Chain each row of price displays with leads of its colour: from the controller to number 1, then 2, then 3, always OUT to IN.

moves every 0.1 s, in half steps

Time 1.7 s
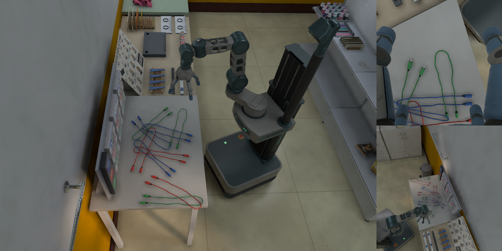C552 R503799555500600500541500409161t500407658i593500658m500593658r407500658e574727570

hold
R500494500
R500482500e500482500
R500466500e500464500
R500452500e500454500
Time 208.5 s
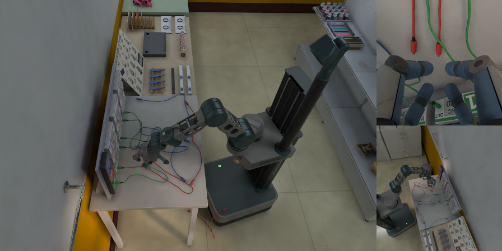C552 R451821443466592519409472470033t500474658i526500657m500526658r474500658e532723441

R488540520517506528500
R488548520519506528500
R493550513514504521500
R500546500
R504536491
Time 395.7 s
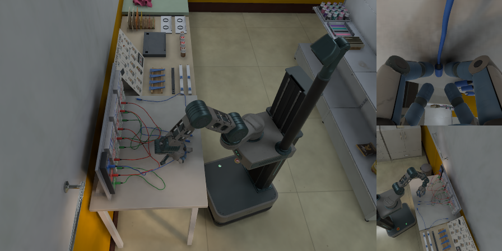C552 R505839467545580541493458590031t500476657i524500657m500525657r474500658e517730446

Ri502500501
Rt500510501i491500501m500489500r512500500
hold
Rt500503500i498500500m500496499r504500499
Rt500508494i485500491m500485491r515500491
Rt500519486i470500479m500472480r528500479
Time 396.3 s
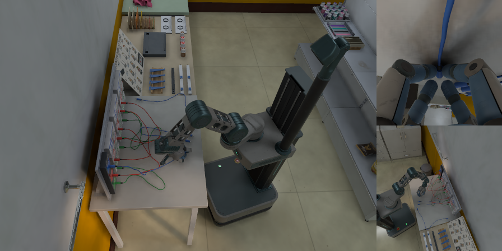C552 R504839467544580541494458590017t500482658i519500658m500517657r483500657e517731446

Rt500524485i464500475m500467477r534500476
Rt500517490i473500483m500481488r520500487
Rt500511495i482500490m500489494r511500494
Ri482500491m500490495
Rr511500494
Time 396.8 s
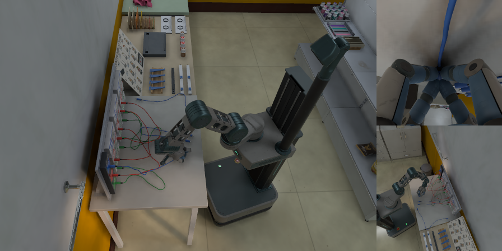C552 R505840467544580541493458590006t500485655i516500656m500510653r491500653e517731446

Rt500511495m500489494
hold
hold
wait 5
Rt500509495i483500491m500491495r509500495
Rt500502498i493500495m500500499r500500499
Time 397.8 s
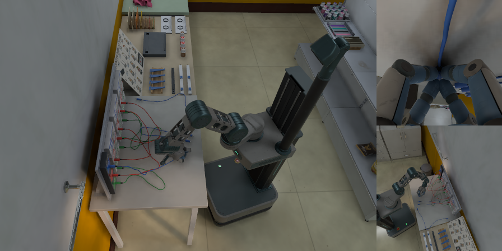C552 R505840467544580541493458590006t500485656i516500656m500510653r491500653e517731446

Rt500493501i505500500m500512503r488500503
Rt500491501i509500501m500515504r484500504
Rt500491502i510500502m500513504
Rt500492502i509500502r492500502
Rt500493502
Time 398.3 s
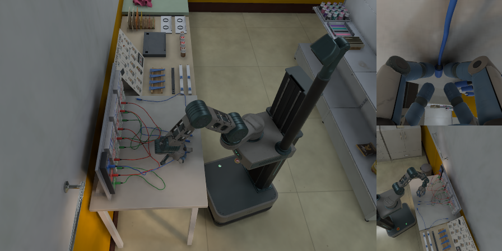C552 R505839467544580541494458590028t500477656i523500656m500524657r476500657e517730446

Rt500493502i507500502
hold
Rt500493502
R498502500i506500502
R498500500i507500502
R498494500t500494502i506500502
R498484498t500501500i498500499m500496498r504500498
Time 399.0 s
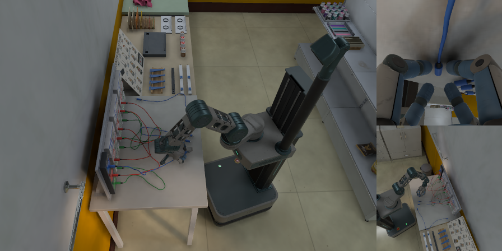C552 R504838467544580541493458590035t500471658i529500658m500525657r475500657e517730446

R498468498497500503500t500508497i488500495m500489495r511500495
R497450497492500510500t500514494i479500491m500482492r517500492
R497442497486500516500t500513494i480500491m500482491r517500492
R497442497482500519500t500496503i507500504m500509504r491500504
R498452498484500517500
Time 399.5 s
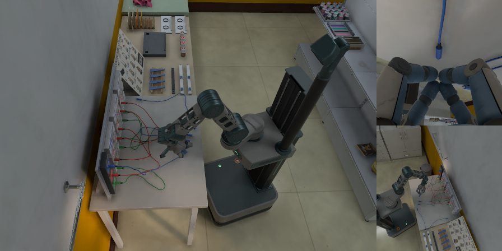C552 R503825466534589531498467594015t500481655i515500653m500515653r485500653e529719451

R498464500486500516500
R498480500490500510500t500496501
R498492500
R500498500i501500500
hold
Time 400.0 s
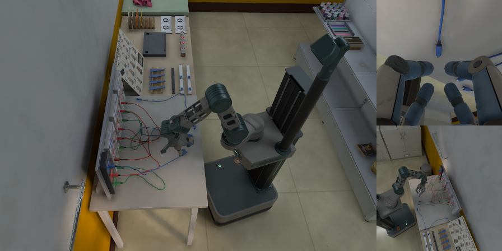C552 R503822465529592526499473596032t500474657i525500658m500525657r475500657e537714454

hold
R500512502505502495500
R502526502510502490500
R502542502516504481500
R503552505521504478500
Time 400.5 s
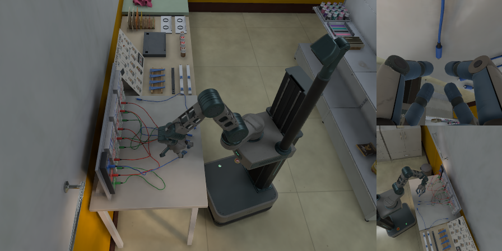C552 R504828466538586533499464593032t500474657i525500658m500525657r475500657e529719451

R503548505519504479500
R502534502513502486500
R502516502506502493500
hold
hold
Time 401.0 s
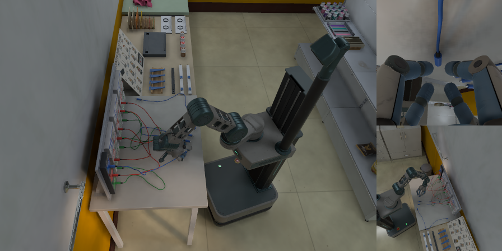C552 R504834467546579539497457590032t500474657i525500658m500525657r475500657e518728447

hold
R500504500
R502512500
R503520503
R503524503
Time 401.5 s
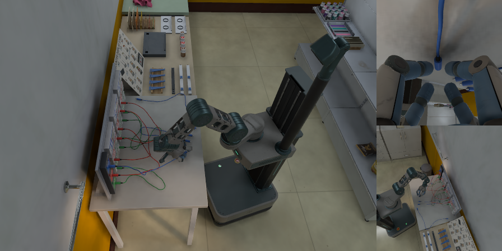C552 R504837467546580539497457590032t500474657i525500658m500525657r475500657e518729447

R503522503
R502518502
hold
hold
Ri502500501
R502504500t500504501i496500501m500494500r505500500
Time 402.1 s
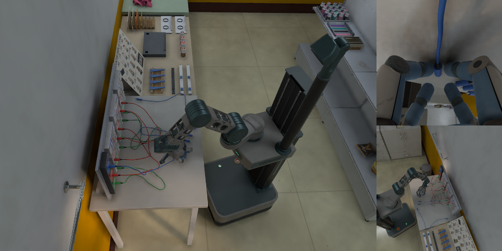C552 R505839468546580539497457590030t500476657i524500657m500525657r475500657e516730447

Rt500510501i490500501m500489500r511500500
Rt500505501i495500501m500494500r507500500
Rt500509495i484500492m500483491r517500492
Rt500523486i465500477m500466477r533500478
Rt500527483i461500471m500463473r536500474
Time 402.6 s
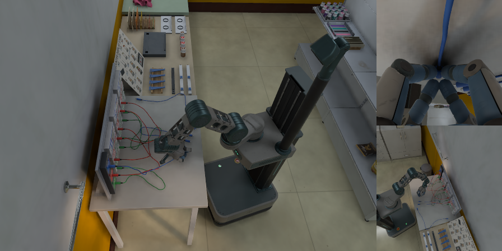C552 R505840468546580539497457590007t500483656i516500656m500509653r490500653e516731447

Rt500521489i469500480m500477485r523500485
R500500500t500514493i478500487m500486492r514500492
Rt500512494i480500489m500487493r513500493
Rt500513494
hold
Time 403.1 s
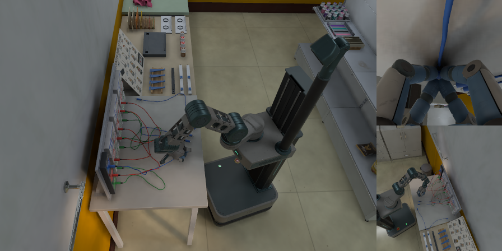C552 R505840468546580539497457590006t500484656i515500657m500509654r490500654e516731446

hold
hold
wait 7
R498496500
R496488499500498500500
R493474494500494500500
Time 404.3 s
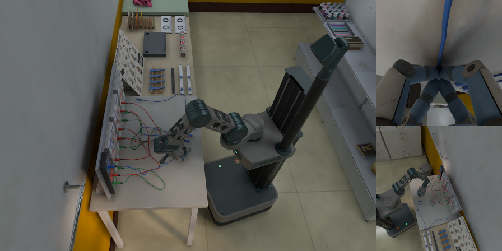C552 R505839468546580539497457590006t500484657i515500657m500509654r490500654e517730446

R490458490500488500500
R485440484500480500500
R479426481500472500500t500515492i477500486m500484490r516500490
R476422478500464500500t500518490i473500483m500480487r520500487
R472424478502456500500t500520488i469500479m500476483r524500483
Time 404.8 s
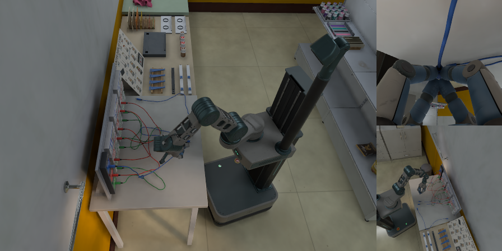C552 R500823464536580547478458588005t500484657i515500657m500509654r490500654e525723444

R472432476502446498500t500523486i465500475m500473480r527500480
R474440476502440498500t500525483i462500471m500470476r530500476
R474448478502438498500t500527481i460500467m500467472r533500472
R476450478500436500500
R474452478500434500500
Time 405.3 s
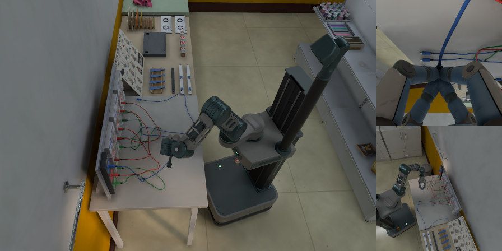C552 R492807458508580559437458565003t500486656i513500656m500508653r491500653e536717441

R474452478502434500500
R472454478502434500500
R468458477500434500500
R462464478500434500500
R452470475500436498500
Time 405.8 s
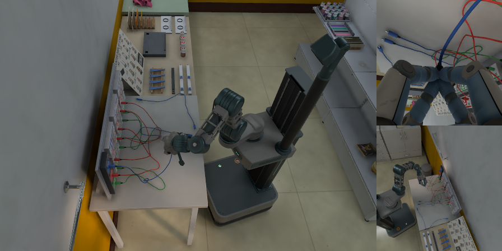C552 R483796452473580553411458518003t500486656i513500656m500508653r491500653e548711448

R445476472500436498500
R441480471498434500500
R439480471498434500500
R438480472498436500500
R434484472498440500500
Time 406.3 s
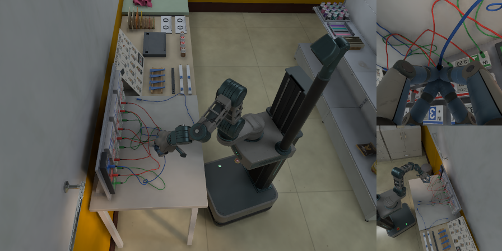C552 R467790443449580530416459466003t500486655i513500656m500508653r491500653e551709459

R430486473498444500500
R423490475498452500500
R419494478498460500500
R414500482498468500500
R414502484498474500500
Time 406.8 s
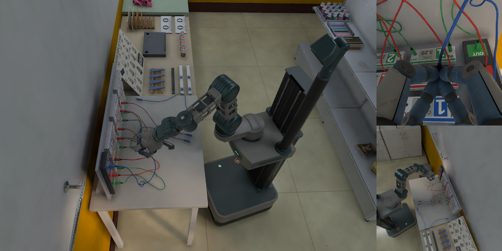C552 R447788436442581507436459435003t500486655i513500656m500508653r491500653e542710464

R419504485498480500500
R431504487498484500500
R451504491498488502500
R468502495
R484500499500498500500
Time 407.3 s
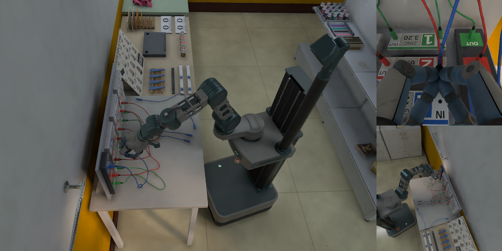C552 R432789433441581498445459427003t500486655i513500656m500508653r491500653e531714463

hold
hold
hold
hold
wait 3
R492486500498498498500
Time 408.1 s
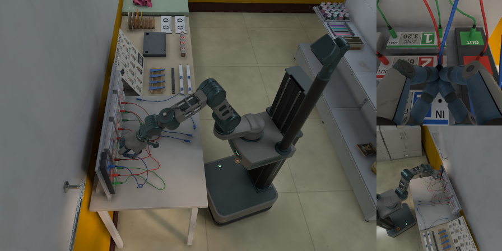C552 R431789433442581499445459427003t500486655i513500656m500508653r491500653e531714463

R480472498499496494500
R469464500500494492500
R466466497500496492500
R469476500501498496500
R478490497
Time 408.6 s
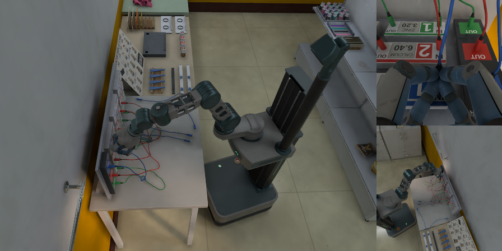C552 R424781432447584497445462425003t500486655i513500656m500508653r491500653e525718462

R486496499499500506500
R492496500499500512500
R496496501498500520500
R496494501497500522500
R489492502497500516500
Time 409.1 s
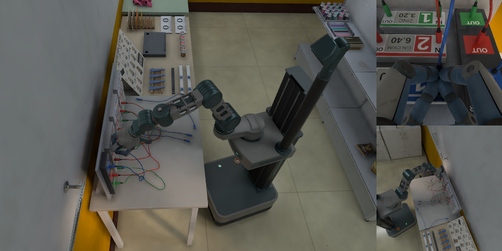C552 R423780432438578496450456426003t500486656i514500656m500508653r491500654e527716463

R484492501496500509500
R483494503487500505500
R484496507477500503500
R488498508475500501500
R490498506481500502500
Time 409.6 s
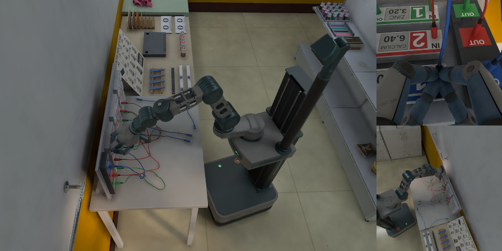C552 R421780432436576486451446432003t500486656i514500656m500508653r491500654e527715468

R492498500502500502500
R491496496520500504500
R491498494530502504500
R491498494532502505500
R489498496523502505500
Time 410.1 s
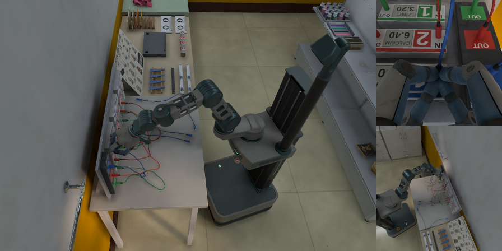C552 R421780432436577497451457424003t500486656i514500656m500508653r491500654e527717462

R488498497511502504500
R487498501497500503500
R487496503487500503500
R487496503487500503500
R487496503491500504500
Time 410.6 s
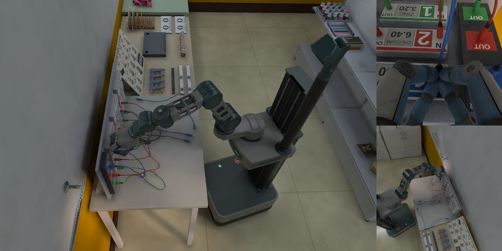C552 R421780432436577497451456425003t500486656i514500656m500508653r491500654e526717462

hold
hold
R492498500499502504500
R496500501
R502502500
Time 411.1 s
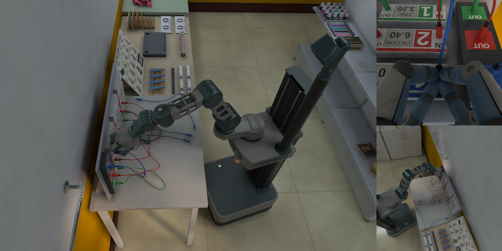C552 R421780432436577496451455425003t500486656i514500656m500508653r491500654e527716462

R506502501
R506502501
hold
hold
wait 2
R504500501
